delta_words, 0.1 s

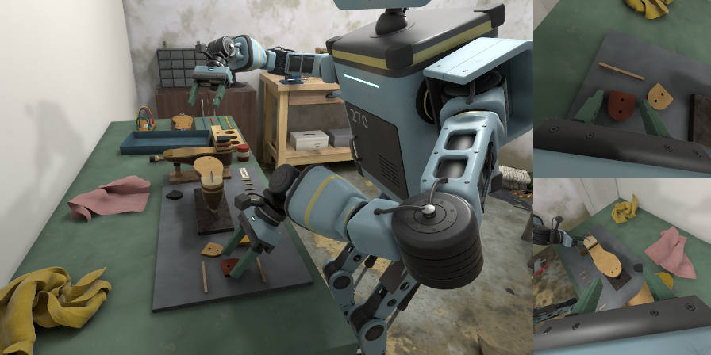R -187 226 979, -20 66 -72, -96 1 27, 71. L -68 468 551, -59 78 -22, -35 -1 94, 64. Base. Camera 501, 1 44 90, 100 -1 0

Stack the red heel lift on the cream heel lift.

R right 0 L down 4 tipaway 0 B500500500
